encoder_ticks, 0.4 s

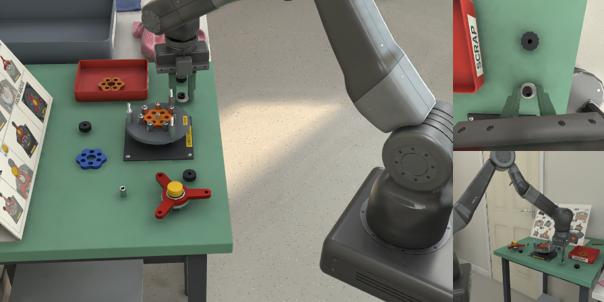R joints 1 48 78 0 54 47, 607 -71 861, 0 0 -100, -74 -67 0, 28. Torso joints 432. Base. Camera -81 912 1705, 38 -66 -64, -85 -52 3
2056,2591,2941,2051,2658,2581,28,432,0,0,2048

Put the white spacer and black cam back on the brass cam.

2048,2523,2914,2051,2755,2140,23,432,0,0,2048
